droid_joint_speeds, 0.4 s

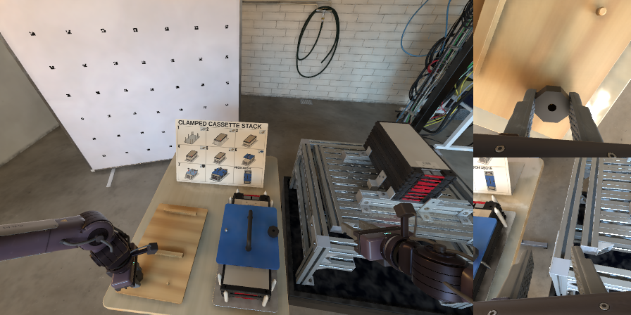R joints 94 103 -123 138 -15 -29 -95, 442 -286 217, 75 16 -65, 21 -98 0, 41. L joints 77 71 -122 108 -49 -16 -129, 336 344 -1, 0 0 -100, -94 -33 0, 34. Torso joints 737. Base. Camera 137 7 720, 74 6 -67, 8 -100 0

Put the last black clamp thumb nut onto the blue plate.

[0.00, 0.00, 0.00, 0.00, 0.00, 0.00, 0.00, 0.63, 0.19, 0.07, 0.26, 0.28, -0.49, 0.04, 0.95, 1.00, 0.000, 0.000, 0.000, 0.000]
